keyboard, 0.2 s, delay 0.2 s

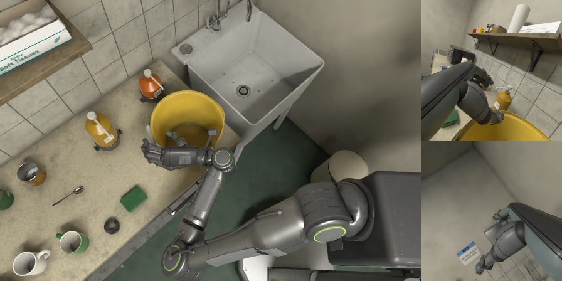R 509 360 716, -100 7 4, 1 -39 92, 114, tips 18 -13 147, 25 124 148, 5 125 149, -15 125 145, -33 123 122. L -135 964 403, -61 45 65, 79 32 52, 75, tips 18 -10 148, 25 -102 149, 5 -104 149, -15 -104 145, -33 -102 130. Camera 2111, 5 92 38, 100 -5 0

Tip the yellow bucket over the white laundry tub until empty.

L> a1 f18 i1 l3 x15 thumb 0 -3 0 index 0 3 0 middle 0 3 0 ring 0 3 0 little 0 3 0
